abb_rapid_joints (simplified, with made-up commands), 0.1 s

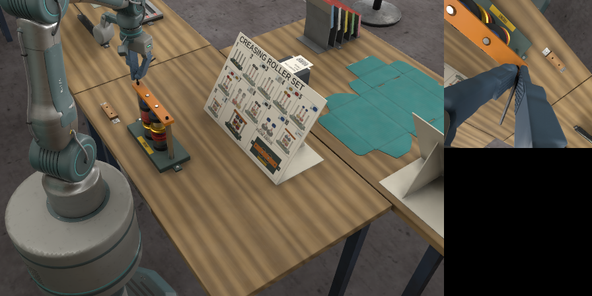R joints -24 3 121 1 58 10, 381 162 218, -4 -1 -100, -25 97 0, 4. Torso joints 158. Base. Camera -264 -873 1111, 49 50 -71, 71 -70 0
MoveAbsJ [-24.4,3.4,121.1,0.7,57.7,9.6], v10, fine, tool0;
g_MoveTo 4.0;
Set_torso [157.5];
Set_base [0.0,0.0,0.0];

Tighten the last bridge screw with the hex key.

MoveAbsJ [-25.2,3.3,121.1,-0.4,57.9,-16.5], v50, fine, tool0;
g_MoveTo 0.0;
Set_base [-0.1,-0.1,0.0];
